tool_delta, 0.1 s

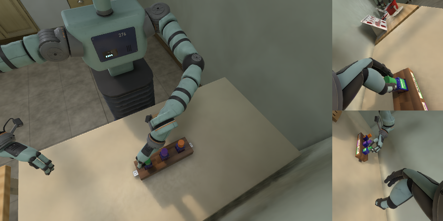R -388 517 118, 14 92 -36, 94 -24 -26, 45, tips 13 10 105, 21 67 105, 5 68 105. L -74 621 176, -1 100 0, 64 1 77, 17, tips 13 -24 104, 20 -50 105, 4 -57 105. Base. Camera 724, 1 83 55, 100 -1 0

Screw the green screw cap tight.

R500500500500500500501t499500500i500500501m500500500 L500500499500500499503t500502500i500498500m500498500 B500500500
